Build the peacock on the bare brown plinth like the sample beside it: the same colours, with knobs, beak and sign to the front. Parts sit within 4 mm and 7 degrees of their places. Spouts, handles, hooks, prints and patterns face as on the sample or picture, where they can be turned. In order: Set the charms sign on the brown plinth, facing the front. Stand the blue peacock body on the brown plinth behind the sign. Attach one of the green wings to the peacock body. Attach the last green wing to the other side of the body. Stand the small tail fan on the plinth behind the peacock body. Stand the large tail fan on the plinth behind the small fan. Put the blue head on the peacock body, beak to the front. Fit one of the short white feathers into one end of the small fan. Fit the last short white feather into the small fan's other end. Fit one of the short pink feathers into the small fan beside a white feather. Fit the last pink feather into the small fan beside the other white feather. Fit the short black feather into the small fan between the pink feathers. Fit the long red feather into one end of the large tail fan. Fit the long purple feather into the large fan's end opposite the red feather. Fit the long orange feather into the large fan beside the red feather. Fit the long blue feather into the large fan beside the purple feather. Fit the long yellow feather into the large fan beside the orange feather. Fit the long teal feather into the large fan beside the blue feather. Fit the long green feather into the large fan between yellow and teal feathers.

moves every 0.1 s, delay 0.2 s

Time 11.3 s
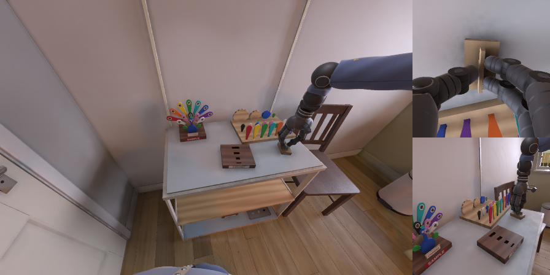C541 R607632387495600499401495511003t500487677i515513679m485513679e666511300

R499498499t500512494i500491496m500491496
R499493500t500516492i500488494m500488494
R499486499
R498478499500498500500t500516493i500487495m500487495
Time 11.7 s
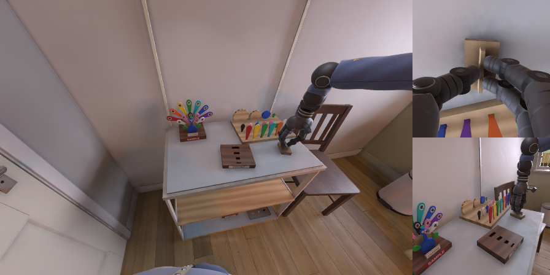C541 R607632387495600499401495511001t500488677i515512678m485512678e666510299

R495472497500495500500
R483470493500489500500e495484497
R470473487500483500500e490481501
R458479483500475499500
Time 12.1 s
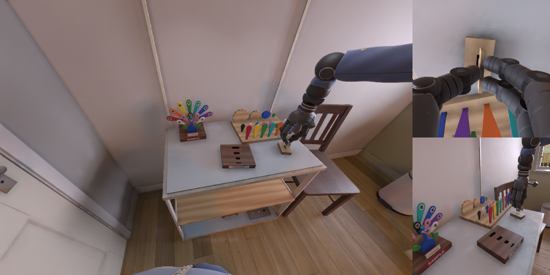C541 R606623386494600499400495506000t500489677i515511678m485511678e666507298

R452486481500470499500
R449490479500466499500
R448493478499463500500e478484517
R447495478499461500500e475483519
